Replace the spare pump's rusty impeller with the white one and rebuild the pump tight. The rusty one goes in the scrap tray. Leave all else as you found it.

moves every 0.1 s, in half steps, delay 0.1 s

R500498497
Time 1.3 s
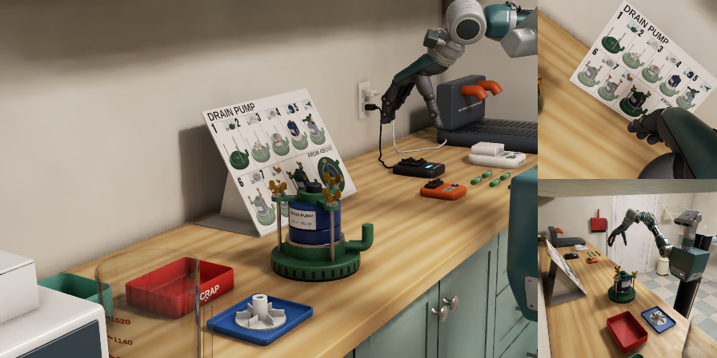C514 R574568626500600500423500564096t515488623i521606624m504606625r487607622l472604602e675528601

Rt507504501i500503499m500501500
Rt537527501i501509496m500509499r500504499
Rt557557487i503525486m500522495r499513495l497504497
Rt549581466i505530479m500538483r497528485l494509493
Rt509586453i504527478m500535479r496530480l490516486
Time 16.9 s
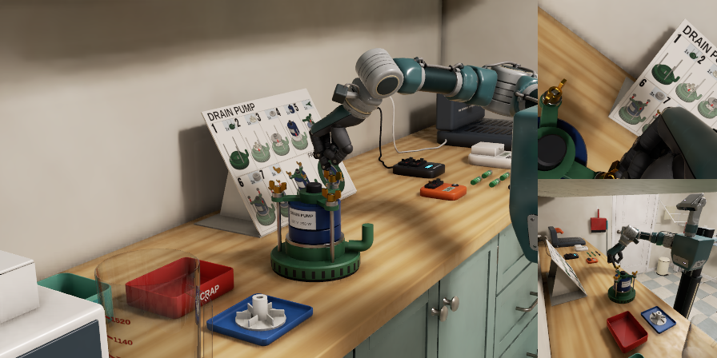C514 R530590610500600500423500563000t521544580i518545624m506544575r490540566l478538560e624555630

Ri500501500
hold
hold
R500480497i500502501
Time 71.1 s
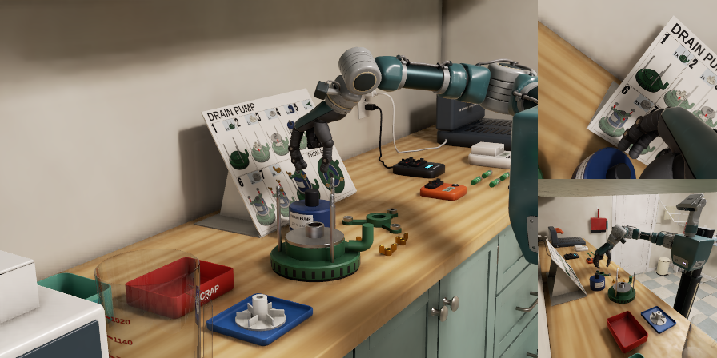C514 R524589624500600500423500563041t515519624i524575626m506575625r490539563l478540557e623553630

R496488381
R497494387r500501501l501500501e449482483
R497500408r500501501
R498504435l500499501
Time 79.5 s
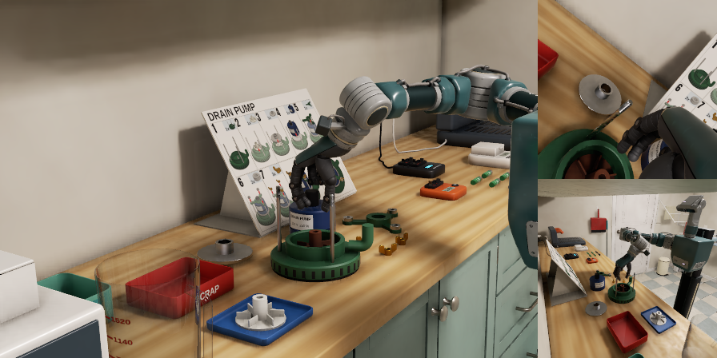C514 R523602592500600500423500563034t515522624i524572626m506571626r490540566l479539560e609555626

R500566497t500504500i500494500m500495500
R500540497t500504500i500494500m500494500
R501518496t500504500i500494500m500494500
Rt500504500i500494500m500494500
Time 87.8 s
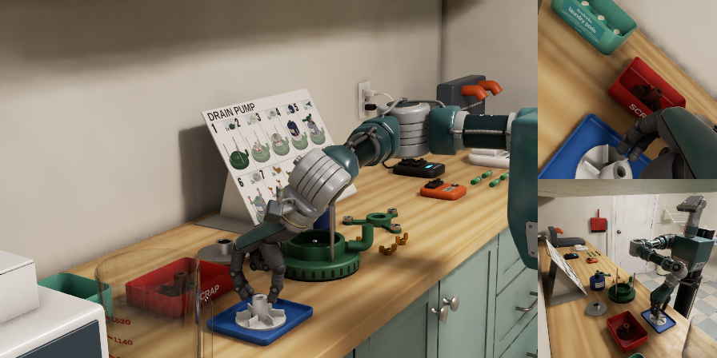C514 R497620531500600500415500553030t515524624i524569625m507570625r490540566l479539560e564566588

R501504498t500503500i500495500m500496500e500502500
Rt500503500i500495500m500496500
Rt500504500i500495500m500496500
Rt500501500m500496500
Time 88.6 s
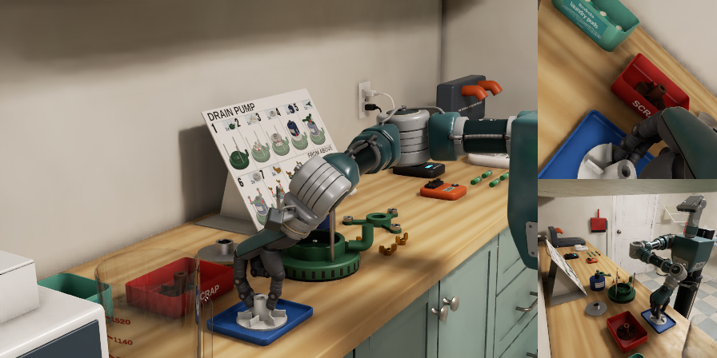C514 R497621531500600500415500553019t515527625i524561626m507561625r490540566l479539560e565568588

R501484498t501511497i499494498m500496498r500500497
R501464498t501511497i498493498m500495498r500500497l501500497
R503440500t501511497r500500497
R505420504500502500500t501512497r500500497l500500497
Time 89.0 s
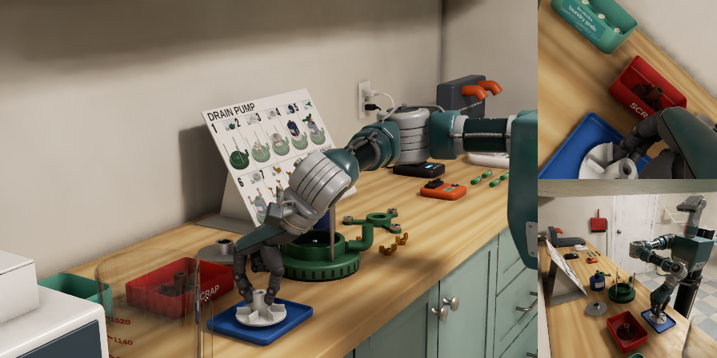C514 R497618531500600500415500553017t515530624i524561626m506563625r490540562l479539557e564566588

R510404519500504500500r500500497e510432513
R517396536500504500500i499492497m500494498l500500498e522404524
R526400556500504500500t501513496r500501498l500501498e540396539
R534412571500506500500t501514496e551424551
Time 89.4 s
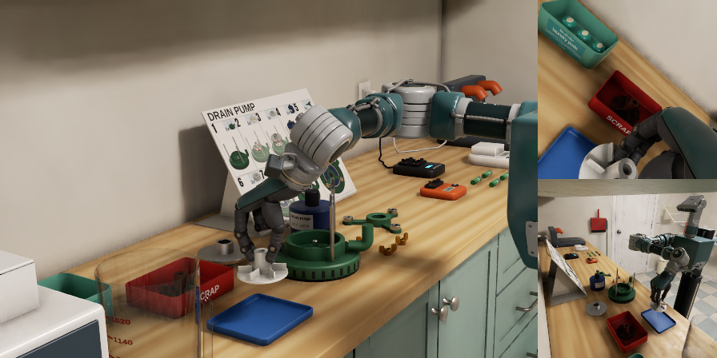C514 R498600535500600500416500555016t515530624i524560626m506562625r491540559l479539554e567553591

R539430586500506500500r499501498e560452562
R543446595498506499500r499501499l500501499
R545460601t502516495i498492497m500493497
R546468603501504498500r500502499l500501499
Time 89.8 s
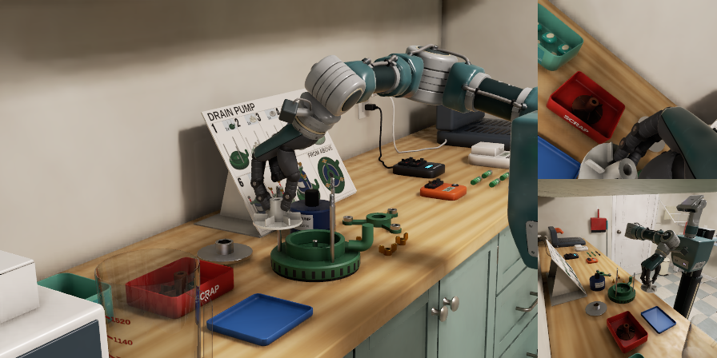C514 R506585552500600499419500558016t515530624i524560625m506562625r490541557l479540552e579541603

R548478604501506498500l500501499e580498563
R545484604500506500500i499491497e584500559
R545490604500506500500
R545496599501506498500
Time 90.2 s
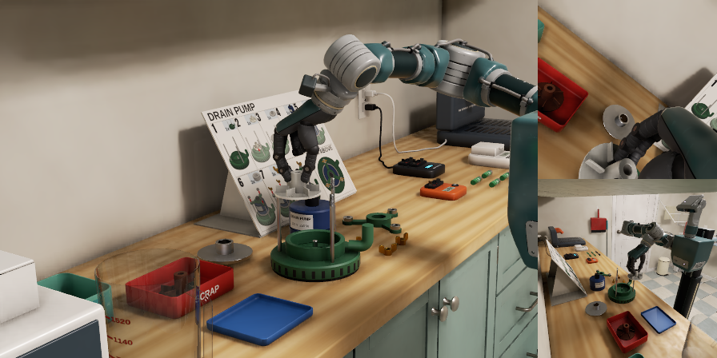C514 R515580574500600499421500561016t515530624i524560625m507562625r490543556l478541551e595541616

R536502578
R524506555
R512504526500502500500
hold
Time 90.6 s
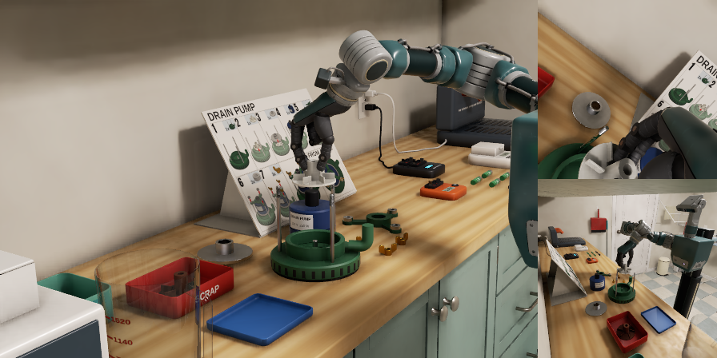C514 R523580591500600499422501563016t515530624i524560625m507562625r490543556l478541551e609544624

hold
hold
R500500497
hold
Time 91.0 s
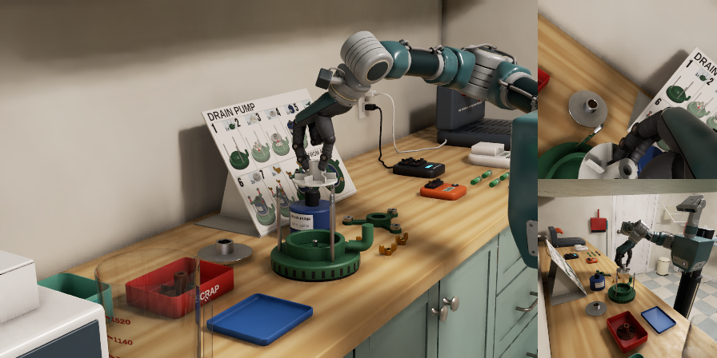C514 R523581592500600499423501564016t515530624i524560625m507562625r490543556l478541551e610545624

hold
R498500496
hold
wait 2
R500518497503498500500
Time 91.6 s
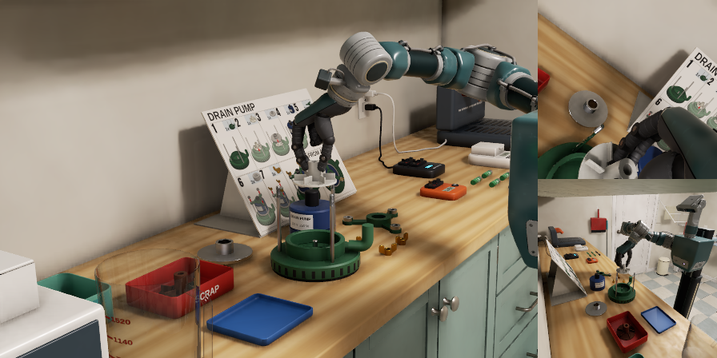C514 R523581592500600499423501564016t515530624i524560625m507562625r490543556l478541551e610545624

R497542497
R497566497
R498576499e502534507
R501582498e505534507
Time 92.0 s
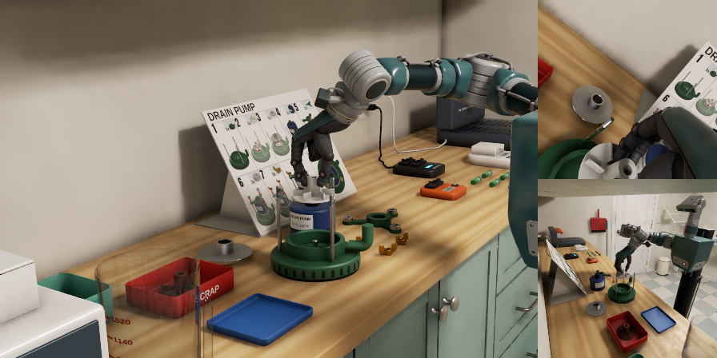C514 R522591592501600500422500563016t515530624i524560625m507562625r490543556l478541551e609549625

R501580498
R501566496
R500546497
R500524497
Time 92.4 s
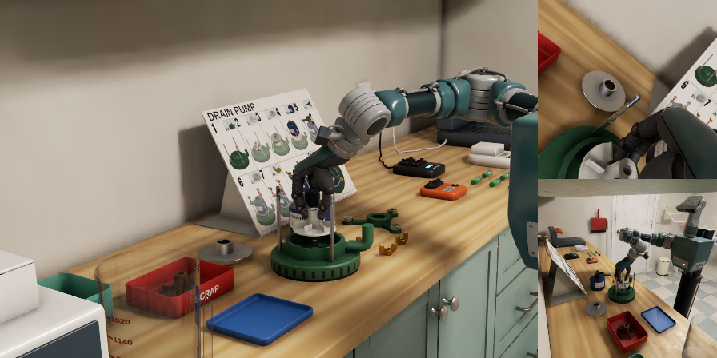C514 R522605592500600500422500563016t515530624i524560625m507562625r490543556l478541551e609556626

hold
hold
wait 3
R500496497
hold
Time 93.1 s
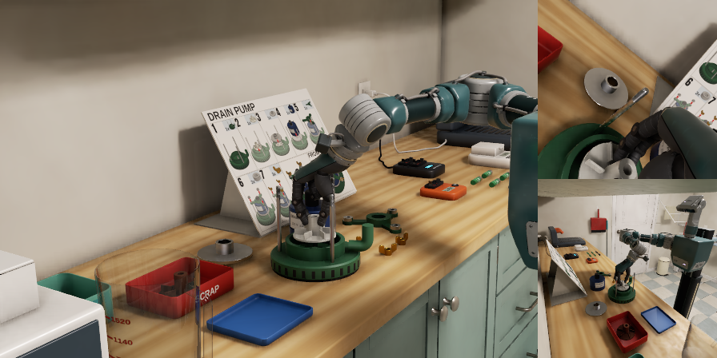C514 R522608593500600500422500563016t515530624i524560625m507562625r490543556l478541551e609558626

hold
hold
R501500496
R502504494502502501500
R502510494
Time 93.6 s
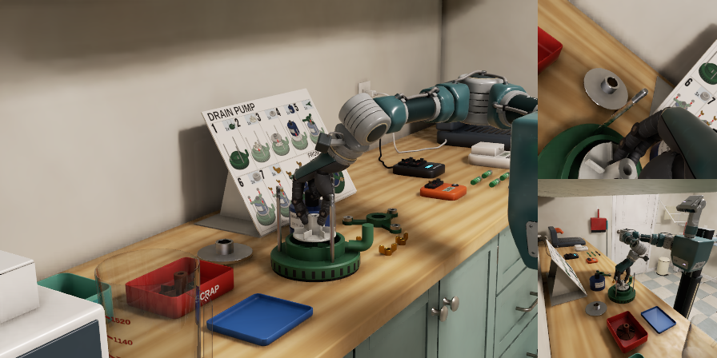C514 R522607592500600500422500563016t515530624i524560625m507562625r490543556l478541551e609557626

R501512496
R500512497
R501512498t503516495
R501512498
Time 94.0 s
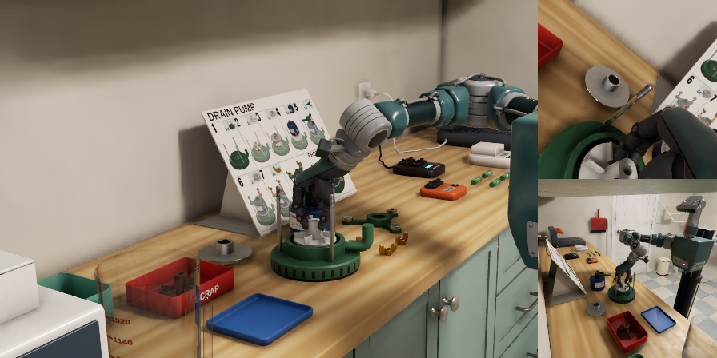C514 R522610592500600501423499564016t515530624i524560625m507562625r490543556l478541551e609559626

R500510497
R500510497
R500510497
R500512497
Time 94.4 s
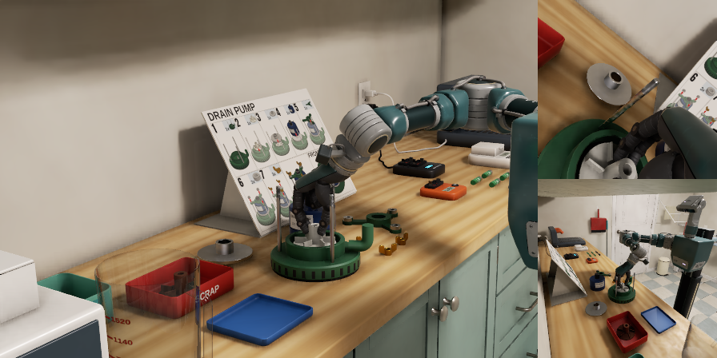C514 R522612592500600501423499564016t516530624i524560625m507562625r490543556l478541551e609560626

R501512496
R501512496
R500510497
R500508497
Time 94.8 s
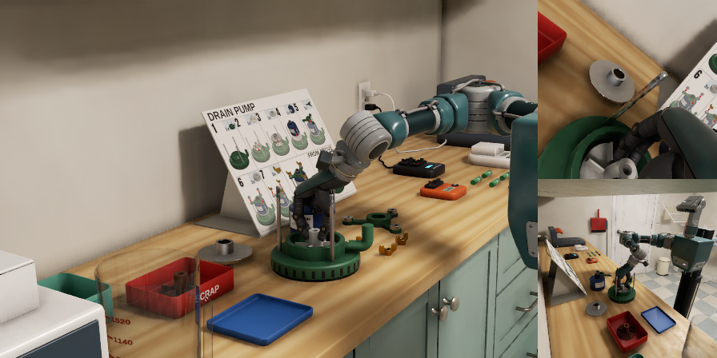C514 R523615592500600501423499564016t516530624i524560625m507562625r490543556l478541551e609562626

hold
R503500500t499515495i498494498m499490496
Rt496511496i499497499m499489496
R501498498500500500500t493508497m499488495
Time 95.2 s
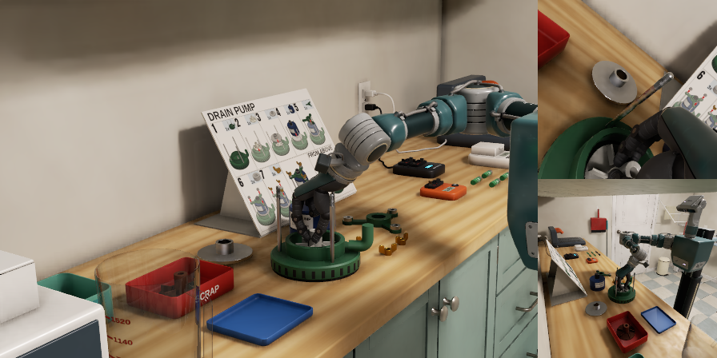C514 R521615591499600501422499563004t522539622i523554623m507563625r490543556l478541551e608562626

Rt494506498i500497499m499492497
hold
hold
hold
hold
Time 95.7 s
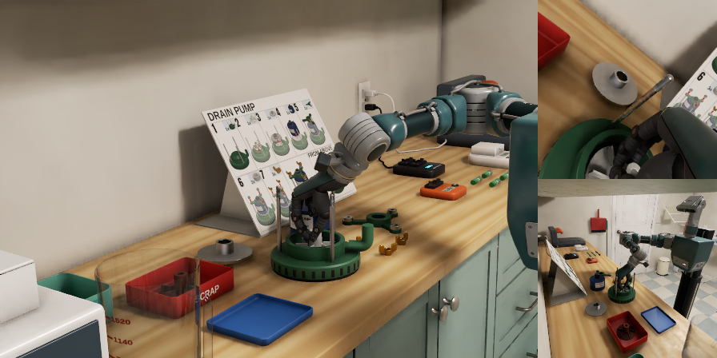C514 R521615591499600500422499563002t522540621i523553623m506562625r490543556l478541551e608562626

Rt495507498i499497500m500491497
Rt495504499i499500500m500493498r500500501l500500501
R507498501t494493501i501509501m500501499r500499502l501499503
R507494501t493484503i501513502m500507500r500499505l501498507
R504480501t493482503i501516502m500508500r500498508l500499505
R503460500500500497500t493484502m500507500l500499503
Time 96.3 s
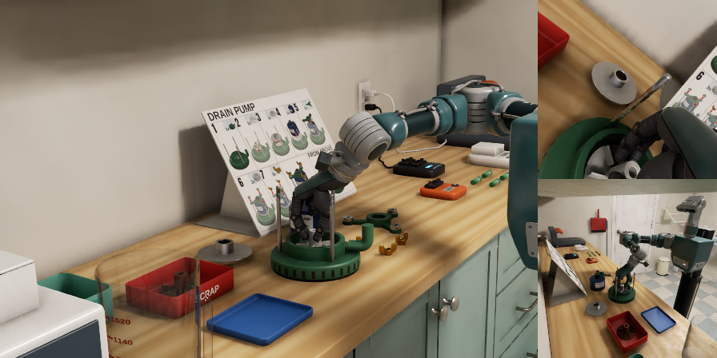C514 R522615591499600500423499563020t518530624i524563625m506567625r490541560l479540556e609562626

R500430497t498494500m500503500r500499504l500500502
R498408493t500499500r500500502e498452496
R498392496l500500502e498444493
R497390497e499442492
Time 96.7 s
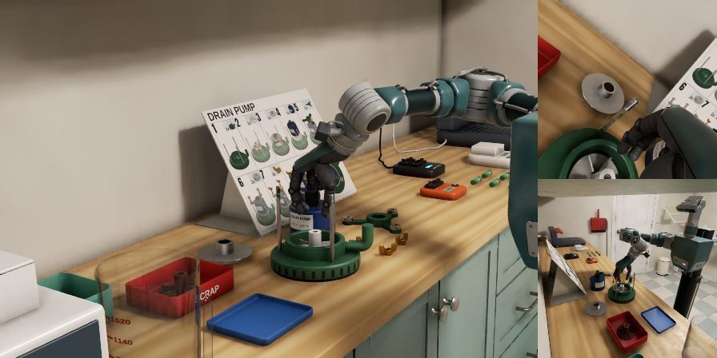C514 R522600592500600500423500563035t514521624i524571626m506572625r490540566l478540558e609556626

R485404503500502500500
R467422508500506500500t500498500i500503500m500502500l501500500
R436450522500508500500t500496500i500505500m500504500
R412474532500510500500
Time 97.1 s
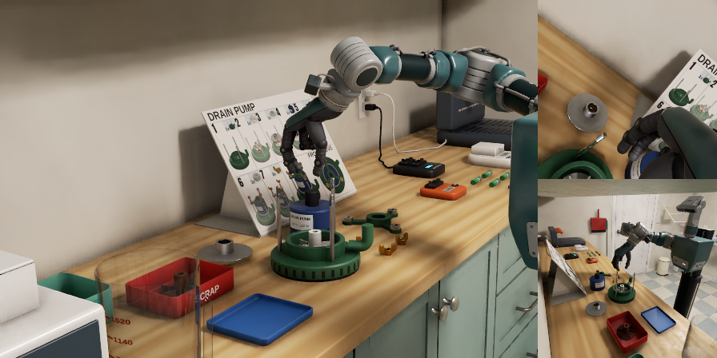C514 R517581593500600500424500565037t515521625i524572626m506573625r490540566l479539559e606546623

R398496539500512500500
R398506539502512501500e430502459
R401520539502510501500e434508457
R404530539502510501500e431516451
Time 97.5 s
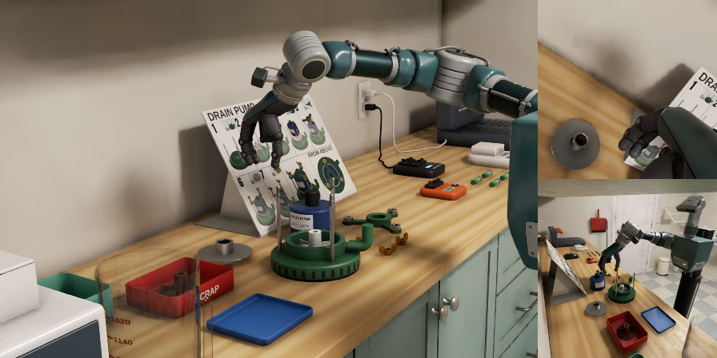C514 R497580602501600500430501571043t515518625i524576626m506576625r490540566l479539559e593545616

R415554535502512501500
R428574528503512503500
R456596518503512503500
R479604509500512503500
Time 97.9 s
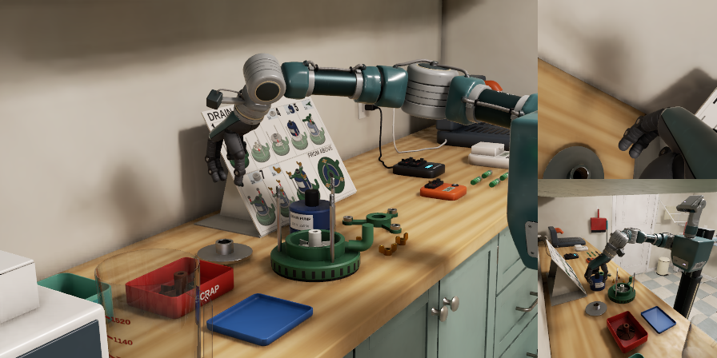C514 R480592609501600500435501576043t515518625i524576626m506576625r490540566l479539559e580550606

R496608502502510501500e487550494
R500600500502510501500
R500574497
R500546497502504501500
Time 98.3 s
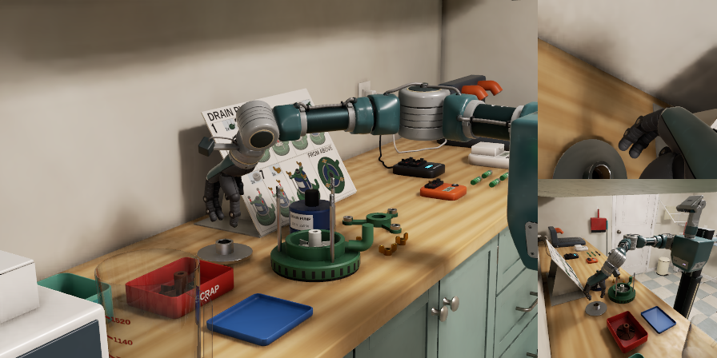C514 R479613610501600500441501581043t515518625i524576626m506576625r490540566l479539559e577560605

R501520496
R503506497500502500500
hold
hold
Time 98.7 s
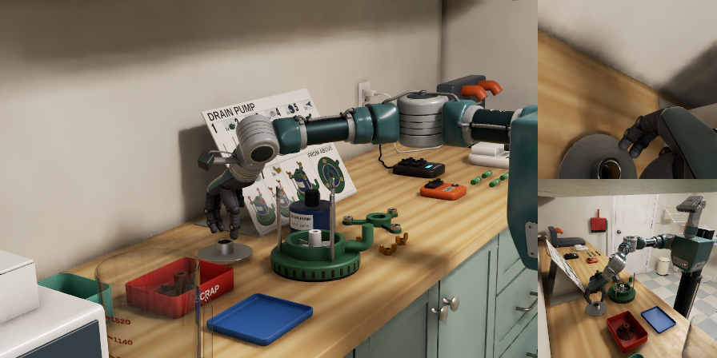C514 R479617610500600500442500581043t515518625i524576626m506576625r490540566l479539559e576563604

R500500497
hold
R500508494
R497524492502498501500
R495534490t500507500i500494500m500495500
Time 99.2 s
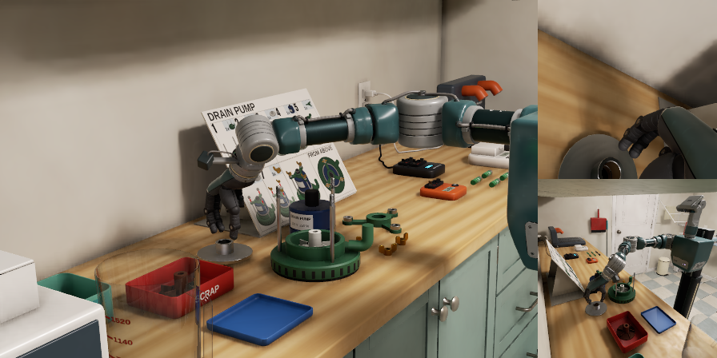C514 R479618609500600500442500582043t515518625i524576626m506576625r490540566l479539559e576564604

R497530495
R500518497t500506500i500494500m500495500
R501508498t500505500i500494500m500495500
Rt500500499i500494500m500495500
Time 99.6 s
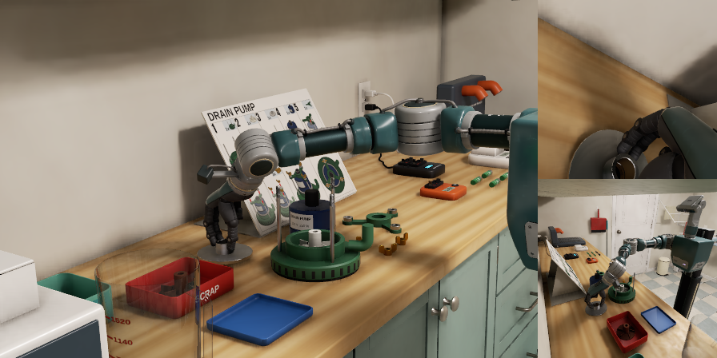C514 R478624609500600500441500581032t515524625i524570626m506571625r490540566l479539559e576567603

Rt500505499i500497499m500498499
R501500496t501514497i499494498m500495498r500500498l500500498
Rt502523494i498491497m500492497r500500497
Rt502525493i498489497m500491497r500500497l501500497
Ri499488497m499489497r500500497
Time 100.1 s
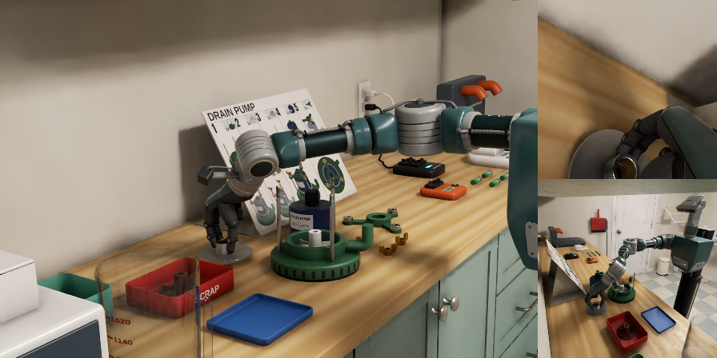C514 R478624609500600500441500581028t515525624i524567625m506569625r490540564l479539558e576567603

Ri499488497r500500497l501500498
Rm500489496r500500497l500500498
Rr500500497l500500498
R500500497
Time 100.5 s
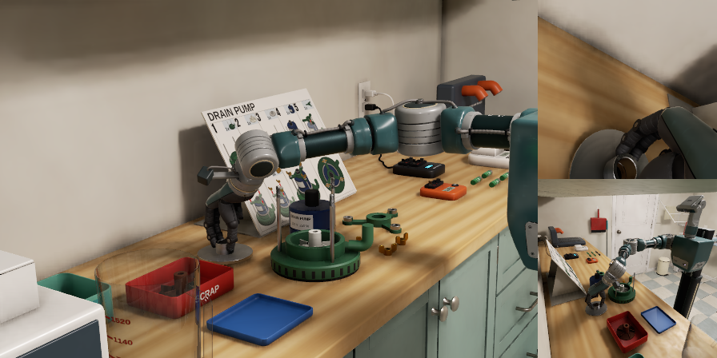C514 R478624609500600501441500581027t515525624i524567626m506569625r490540561l479540555e576567603

Rr500501497l500501498
R501500496
hold
Rr499501499l500501499
R501498496
R501486496
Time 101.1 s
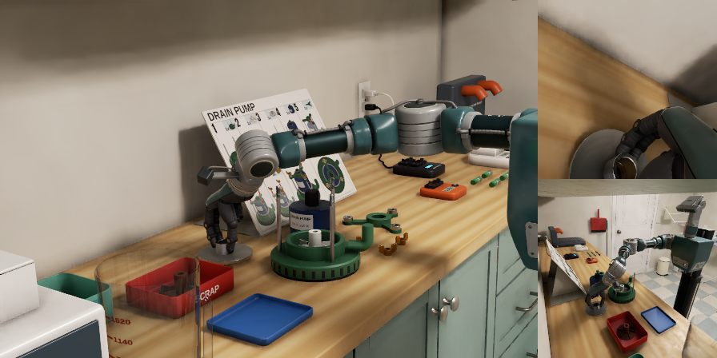C514 R478624609500600501441500581027t515525624i524567626m507569625r490541557l479541552e576567603

R501468496r500501499l500501499
R503436497500496500500
R505410497500492500500
R510394495500490500500e511444509
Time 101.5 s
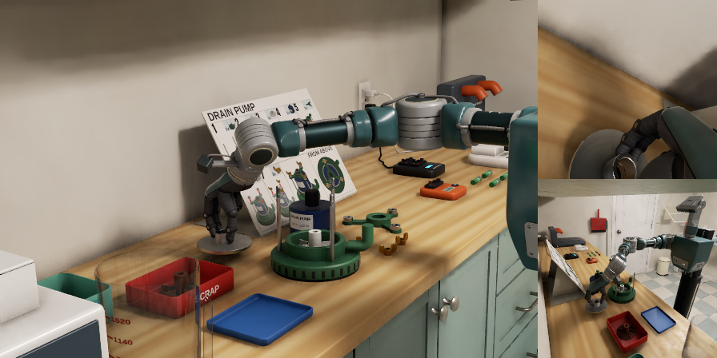C514 R478616608500600500440500580027t515525625i524567626m507569625r490542556l478542551e576565604

R515392492500490500500e515444510
R522392487500490500500e519444511
R531398485500490500500e524452515
R545404481500490500500e536454523
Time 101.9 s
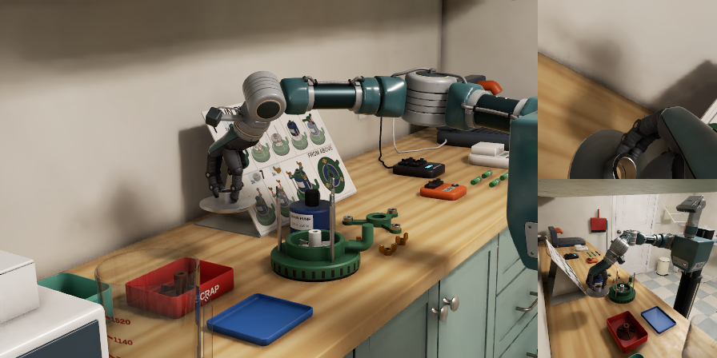C514 R482595607500600500435500576027t515525625i524567626m507569625r490542556l478542551e580553607

R560416475500490500500e543462529
R577438468500490500500e555472537
R589460463498490499500e563480540
R598480463500490497500
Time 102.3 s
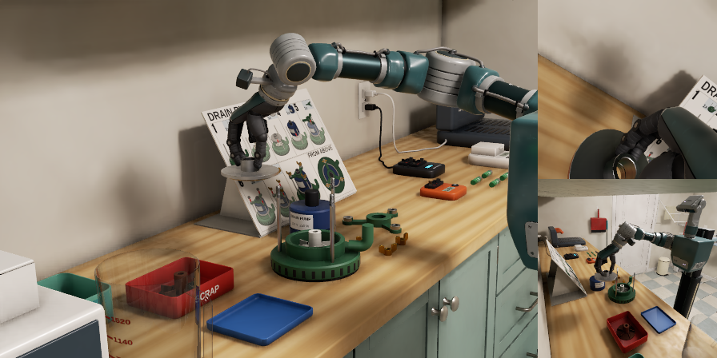C514 R495580602499600500429499571027t515525625i524567626m507569625r490542556l478542551e589545613

R599494461500490497500
R596506461501490498500
R589510463498490499500
R569514472498492499500
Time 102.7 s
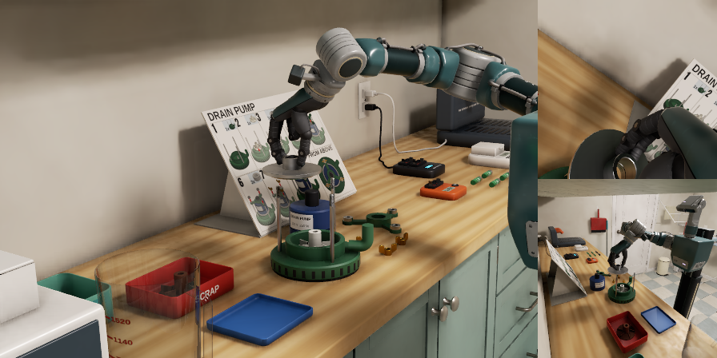C514 R515579595499600501424499565027t515525625i524567626m507569625r490542556l478542551e603544621

R542518481
R518514489t503524492r500501500
R505506494e506500502
Re503494500
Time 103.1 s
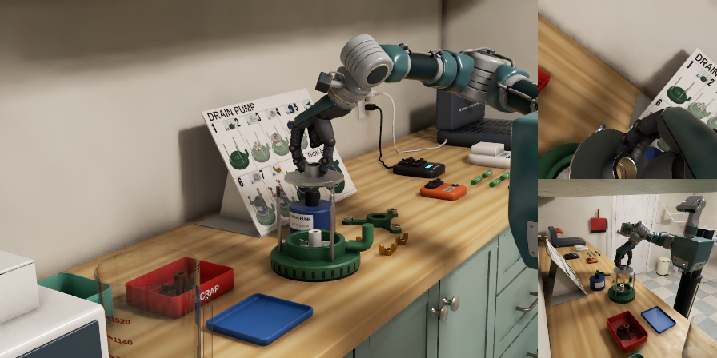C514 R522582592500600500423500563027t515525624i524567626m507569625r490543556l478542551e609546624

hold
hold
R500524497
R498552496
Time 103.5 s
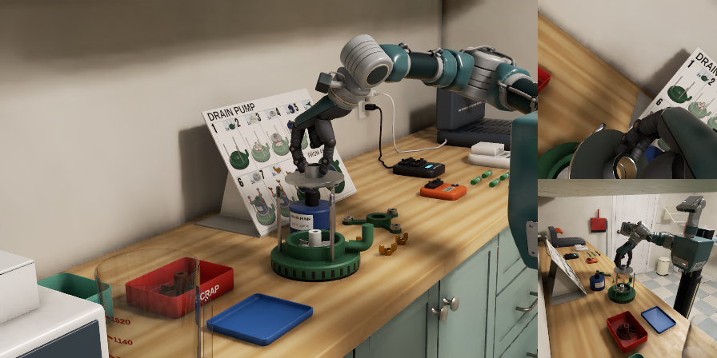C514 R523582592500600500423500563027t515526624i524567626m507569625r490543556l478542551e609545624

R498580496
R500586497
R503578497e505536507
R501558498
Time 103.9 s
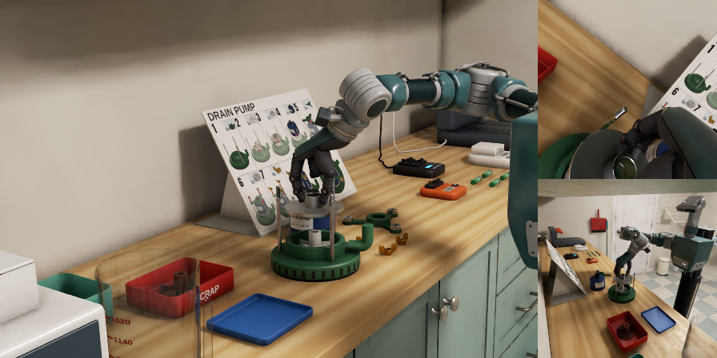C514 R522599592500600500423500563027t515526624i524567626m507569625r490543556l478542551e609553626

R500528497
R501510496
hold
hold
